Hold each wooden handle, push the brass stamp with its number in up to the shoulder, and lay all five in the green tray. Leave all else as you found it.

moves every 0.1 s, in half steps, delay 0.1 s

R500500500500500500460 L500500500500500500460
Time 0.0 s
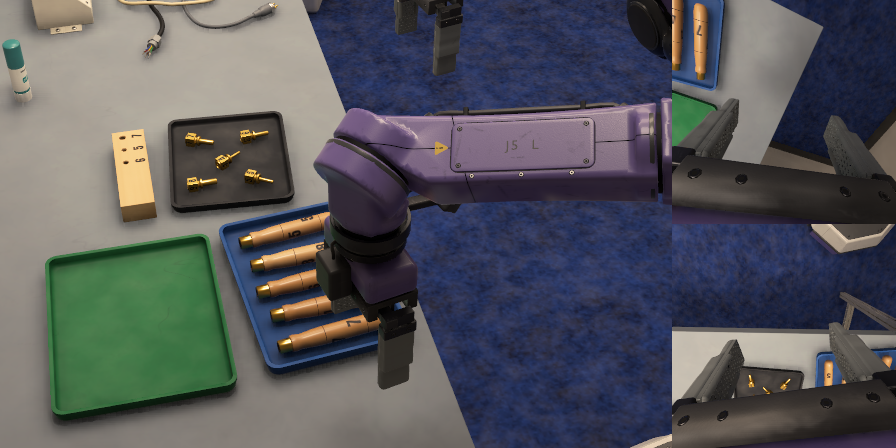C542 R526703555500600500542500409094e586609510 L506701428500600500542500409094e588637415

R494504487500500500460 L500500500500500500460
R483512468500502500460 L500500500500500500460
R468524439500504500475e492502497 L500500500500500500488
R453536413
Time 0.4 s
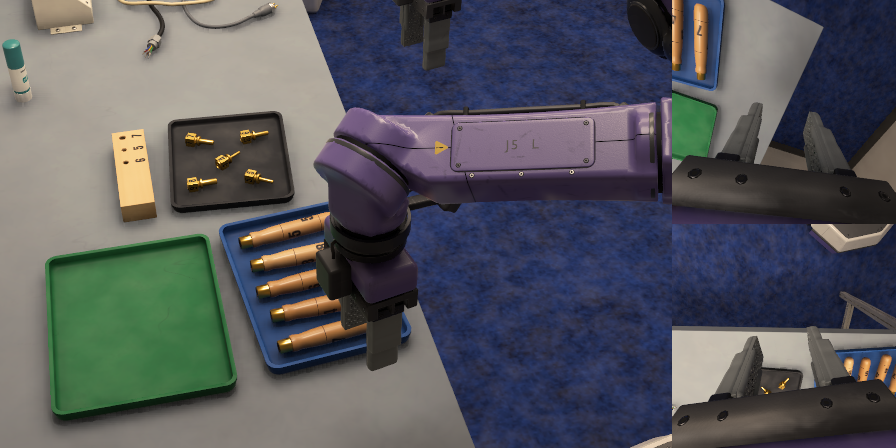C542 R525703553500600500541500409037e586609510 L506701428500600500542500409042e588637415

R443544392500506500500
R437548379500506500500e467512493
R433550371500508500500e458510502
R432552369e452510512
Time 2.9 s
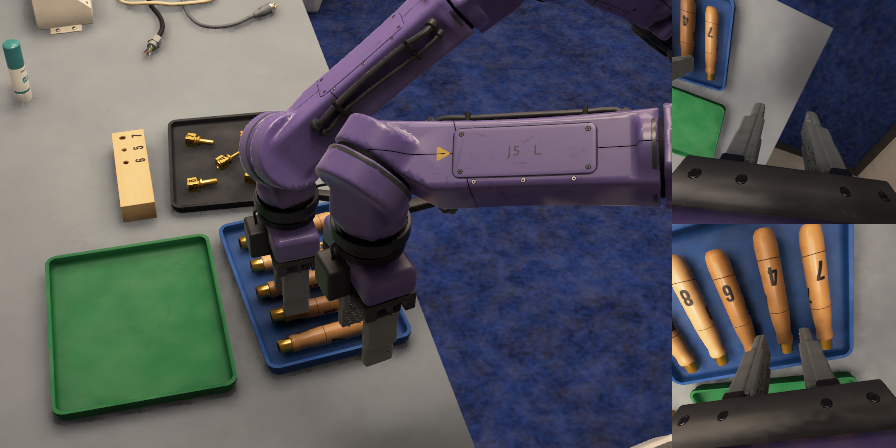C542 R485737477500600500528500404034e551635499 L505702430497600507542508409042e589637414

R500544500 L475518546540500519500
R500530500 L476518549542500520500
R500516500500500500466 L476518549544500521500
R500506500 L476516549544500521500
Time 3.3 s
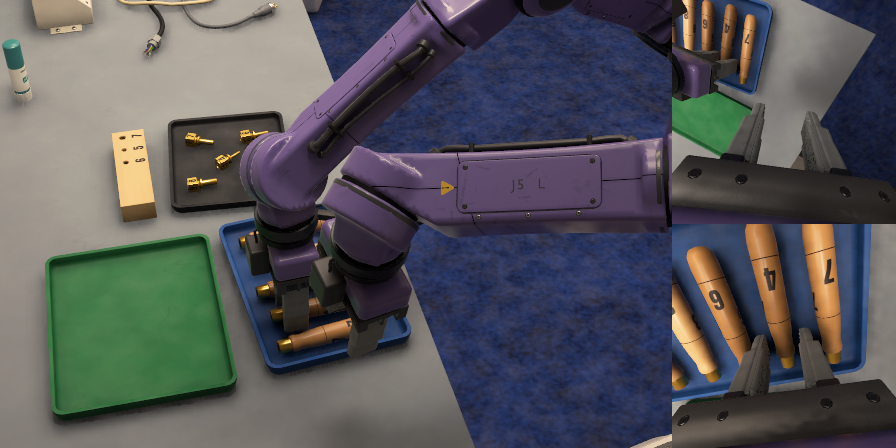C542 R484744477500600500527500404032e549639499 L501705437488596527540530413042e589638409

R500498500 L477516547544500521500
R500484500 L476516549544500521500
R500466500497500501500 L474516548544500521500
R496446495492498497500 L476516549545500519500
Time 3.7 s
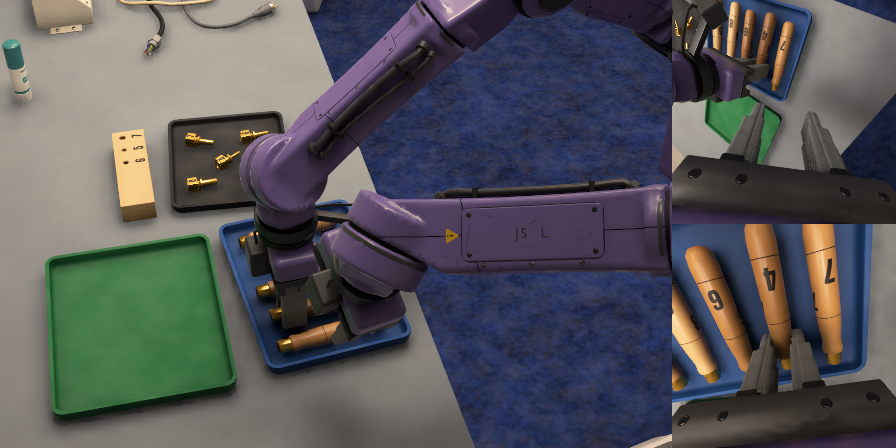C542 R484743477500600500527500404019e548639499 L497708445478585548535552422042e590642402

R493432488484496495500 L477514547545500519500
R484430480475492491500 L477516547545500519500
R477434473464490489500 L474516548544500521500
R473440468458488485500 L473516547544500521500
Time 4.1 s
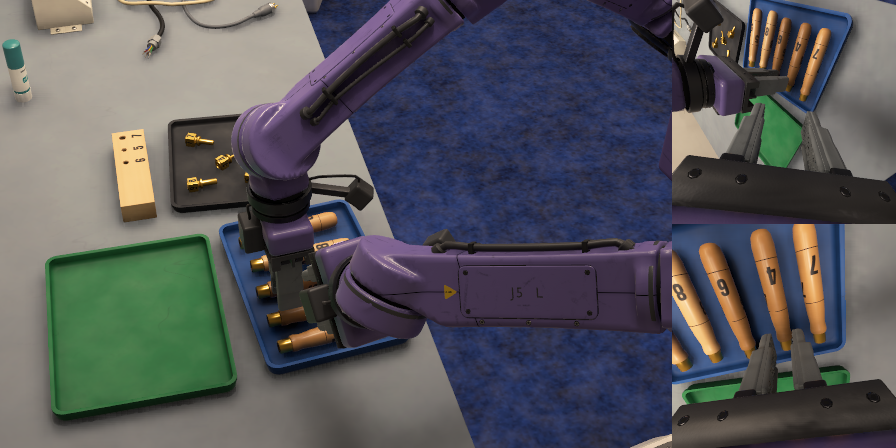C542 R483734475503600492529492405013e549635503 L494710452471570566529572437042e588649395

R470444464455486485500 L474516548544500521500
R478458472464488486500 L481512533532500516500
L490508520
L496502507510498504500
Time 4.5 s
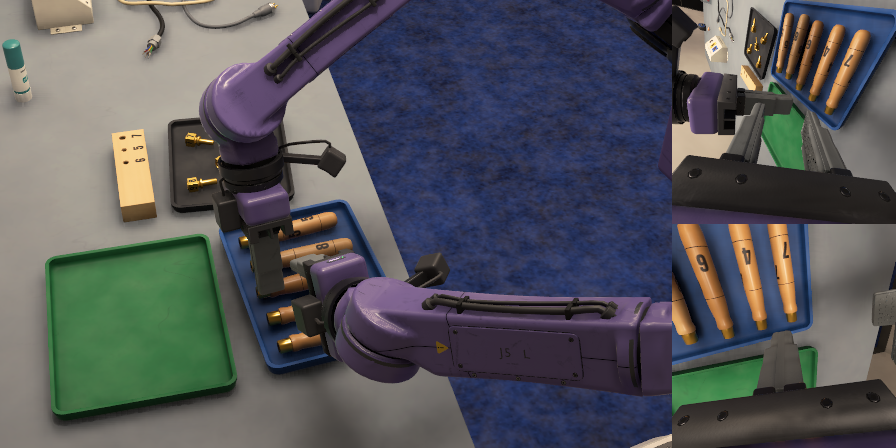C542 R479726471511595472534470411000e543635514 L490712459465551578521586453042e587661391

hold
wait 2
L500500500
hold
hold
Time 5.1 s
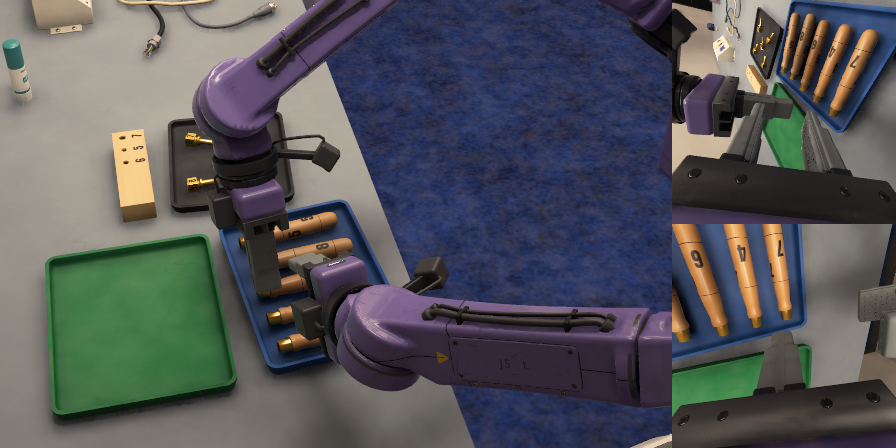C542 R479725470512594469535467412000e541636516 L490712459464549579521587455042e587663390

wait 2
R502506504506500502534 L503498492
R506512509513502506500 L507496485
R512522515522504510500 L510494478
R519528519530506512500 L513492475
